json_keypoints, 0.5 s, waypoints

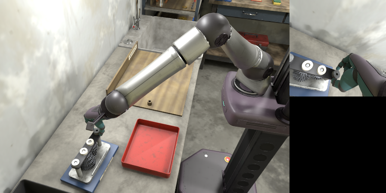R 643 295 994, 0 0 -100, 92 -40 0, 17, tips 15 25 124, 15 69 125, 6 45 62, -10 43 56, -22 42 51. Base. Camera 357 809 1697, 13 -72 -68, -98 -20 1
{"arm": {"points": [642.9, 295.3, 1114.2, 626.1, 302.2, 994.2, 659.6, 287.6, 994.3], "thumb": [15.4, 25.2, 124.1], "index": [15.1, 68.9, 125.3], "middle": [6.3, 44.7, 62.3], "ring": [-9.8, 43.0, 56.0], "little": [-21.9, 41.7, 50.7]}, "base": [0.0, 0.0, 0.000]}

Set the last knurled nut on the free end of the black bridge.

{"arm": {"points": [643.8, 295.9, 1110.5, 625.5, 292.0, 990.5, 661.0, 299.6, 990.4], "thumb": [15.6, 25.1, 124.1], "index": [15.2, 68.3, 125.2], "middle": [6.3, 44.3, 65.8], "ring": [-9.8, 41.5, 58.0], "little": [-21.9, 41.2, 53.2]}, "base": [-0.2, 0.0, 0.000]}
